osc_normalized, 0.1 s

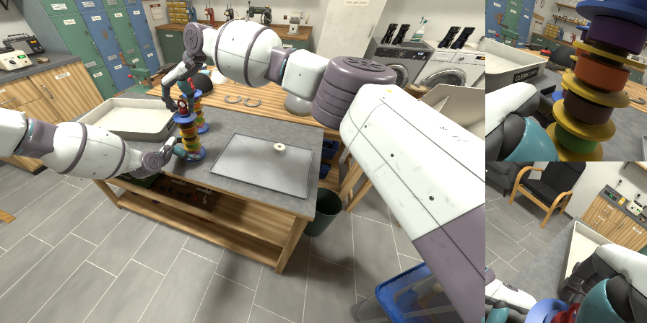R 867 208 256, 1 -1 -100, 29 96 0, 50, tips 21 23 153, 33 93 155, 9 93 155. L 864 209 35, 40 -68 -62, -90 -40 -14, 87, tips 31 -5 153, 30 -110 155, 10 -114 154. Base. Head -2 45. Camera 205 -4 599, 71 -3 -70, -4 -100 0

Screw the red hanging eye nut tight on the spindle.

[0.009, -0.001, -0.009, 0.000, 0.000, 0.000, 0.31, 0.000, 0.007, 0.000, 0.000, 0.000, 0.000, 0.000, 0.000, 0.000, 0.000, 0.000, 0.000, 0.000, 0.000, 0.000, -0.43, 0.000, 0.000, 0.000, 0.000, 0.000, 0.000, 0.000, 0.000, 0.000, 0.000, 0.000, 0.000, 0.000, 0.000]
